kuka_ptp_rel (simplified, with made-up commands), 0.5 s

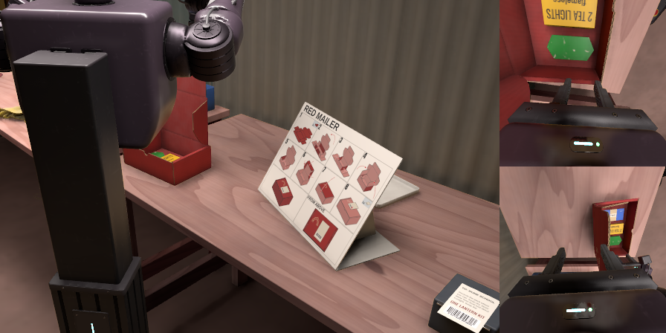R joints 117 6 -126 61 -74 39 86, 601 -88 308, 0 0 -100, -84 54 0, 68. L joints 94 24 -121 79 -62 9 23, 538 150 93, 0 0 -100, -83 55 0, 44. Torso joints 855. Base. Camera -887 -420 724, 89 10 -45, 12 -99 1

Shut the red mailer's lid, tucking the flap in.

R: PTP_REL {A1 -2.21, A2 3.95, A3 7.04, A4 13.95, A5 1.69, A6 -9.28, A7 11.33}
L: PTP_REL {A1 -0.05, A2 -0.13, A3 -0.03, A4 -0.27, A5 0.00, A6 0.13, A7 -0.11}
L: GRIP(43.5)
